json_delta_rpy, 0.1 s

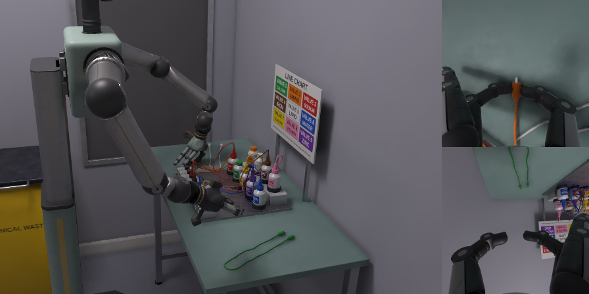R 422 -505 228, 86 20 -47, -23 97 -1, 24, tips 0 -22 129, 23 99 132, 0 20 131, -23 102 129. L 503 313 2, -21 12 -97, 84 52 -12, 10, tips 0 16 127, 23 -101 131, 0 -11 131, -23 -103 129. Base. Camera -68 -1764 993, 30 87 -39, 95 -31 3

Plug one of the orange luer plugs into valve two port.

{"left": {"position": {"x": -0.2, "y": -0.1, "z": 1.4}, "grip": 0.02, "thumb": {"thumb_x": 0.0, "thumb_y": -6.3, "thumb_z": -2.8}, "index": {"index_x": 0.0, "index_y": 1.9, "index_z": 0.8}, "middle": {"middle_x": 0.0, "middle_y": 9.7, "middle_z": -5.7}, "ring": {"ring_x": 0.0, "ring_y": 3.6, "ring_z": 3.7}}}
